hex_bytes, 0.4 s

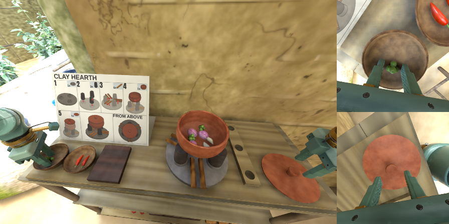R 436 378 170, -1 100 1, -34 1 -94, 48. L -473 447 230, 0 100 -1, 41 -1 -91, 36. Base. Head 5 41. Camera 1281, 0 66 75, 100 0 0

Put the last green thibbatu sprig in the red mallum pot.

80080080080080080090E8027F7800800800800DC7800800800800800
